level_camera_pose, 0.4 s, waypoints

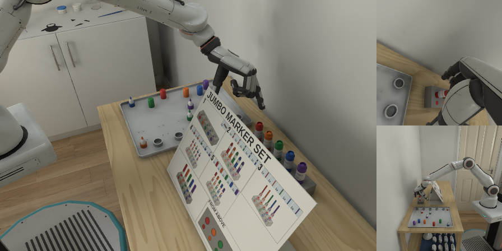R 120 587 800, -3 94 -35, 100 0 -7, 99, tips 21 -16 175, 21 148 176, 9 62 105, -14 57 94, -31 55 85. Base. Camera 715, -4 64 77, 100 6 0
R530647450497594465600500493099t500500500i500500500m500500500r500500500l500500500 B500500500

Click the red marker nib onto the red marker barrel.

R528648454497595469600500492071t500519502i500479502m500500499l501500500
